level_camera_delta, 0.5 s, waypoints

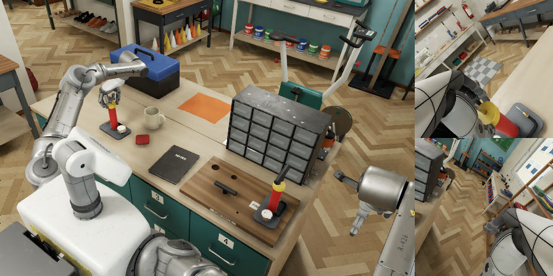R 456 664 495, 0 100 0, 81 0 58, 104, tips 9 -10 133, 25 112 135, 7 113 135, -11 113 131. L -417 859 1266, 0 100 0, 82 0 58, 37, tips 14 -25 134, 26 -78 135, 7 -77 135, -11 -44 67. Base. Camera 1026, 4 64 77, 100 -6 0

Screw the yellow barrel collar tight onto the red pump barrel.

R500500499500500500500 L498500500500600500485t502472491i498516496m499515495r500499494 B500500500
